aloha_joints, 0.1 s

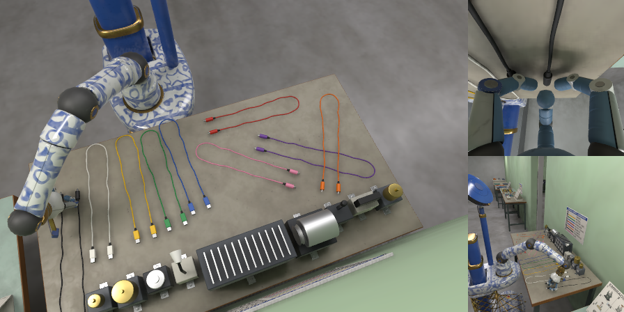R joints 29 49 -15 67 -8 91 84, 387 -346 21, -54 4 -84, -48 -84 27, 29, tips 0 -23 133, 20 11 133, 18 -10 95. Torso joints 403. Base. Camera 866 69 1086, -37 15 -92, 33 94 2
[0.513, 0.861, -0.261, 1.171, -0.141, 1.592, 1.462, 0.20, 0.000, -0.023, 0.133, 0.020, 0.011, 0.133, 0.018, -0.010, 0.095, 0.403, 0.000, 0.000, 0.000]

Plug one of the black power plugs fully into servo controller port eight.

[0.513, 0.872, -0.261, 1.179, -0.138, 1.572, 1.467, 0.20, 0.000, -0.023, 0.133, 0.020, 0.011, 0.133, 0.018, -0.011, 0.095, 0.403, 0.000, 0.000, 0.000]
